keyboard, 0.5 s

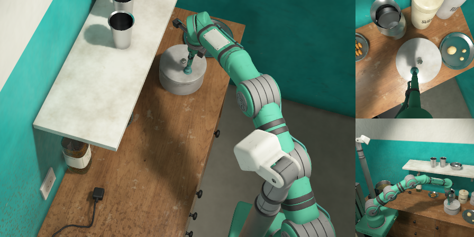R 119 1603 1174, -7 99 15, 53 -9 85, 0. Camera 1704, 4 86 51, 100 -5 0

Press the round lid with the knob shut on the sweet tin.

> f1 w1
